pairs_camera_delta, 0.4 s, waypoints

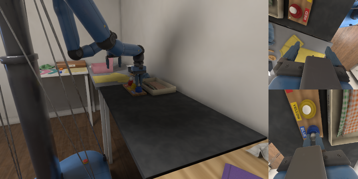R 32 -44 1079, 2 95 32, 94 -12 31, 19. L -164 -187 1238, 1 95 32, -87 17 -46, 92. Base. Camera 1151, -1 -95 -32

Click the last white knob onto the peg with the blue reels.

R: position x=+0 y=+4 z=+2 rotation rx=+0.1 ry=+0.0 rz=+0.0 grip=-19 | L: position x=+0 y=+0 z=+0
